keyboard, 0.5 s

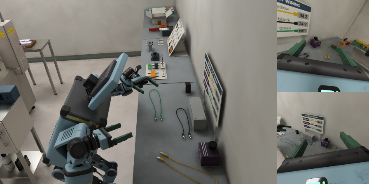R -128 731 773, 87 7 48, 48 -29 -83, 110. L -3 848 1262, 63 10 -77, -77 -7 -63, 110. Base. Camera 1163, -5 57 82, 100 9 0

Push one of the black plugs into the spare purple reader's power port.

B 11 -79 3.0
